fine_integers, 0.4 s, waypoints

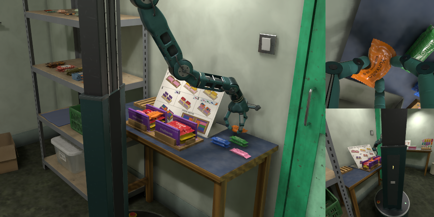R 450 293 47, 0 0 -100, -53 -85 0, 42, tips 0 -29 152, 26 15 152, -25 15 152. Base. Camera 614 -1328 730, -30 89 -34, 95 32 1
45014,29280,4738,-30187,8683,-47,4230,0,-2897,15240,2613,1509,15216,-2529,1460,15176,0,0,0

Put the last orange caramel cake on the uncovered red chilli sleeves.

41805,22906,8754,-31296,2634,206,3657,0,-2636,15143,2379,1389,15122,-2313,1351,15135,-2,-4,2
